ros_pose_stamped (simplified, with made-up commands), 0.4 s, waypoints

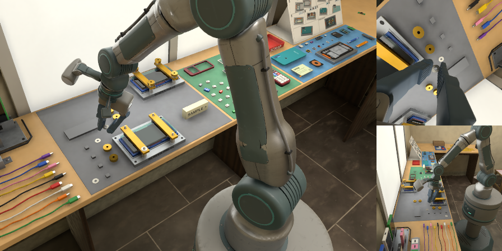R 543 -62 73, 27 6 -96, 94 21 27, 16. Base. Camera 22 474 760, 30 -67 -68, -88 -47 6
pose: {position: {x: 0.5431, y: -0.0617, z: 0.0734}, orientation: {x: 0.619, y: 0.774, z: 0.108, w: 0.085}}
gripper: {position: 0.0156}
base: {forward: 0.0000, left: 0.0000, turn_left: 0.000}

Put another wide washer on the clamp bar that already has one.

pose: {position: {x: 0.5104, y: -0.1101, z: 0.0692}, orientation: {x: 0.784, y: 0.606, z: 0.079, w: 0.106}}
gripper: {position: 0.0147}
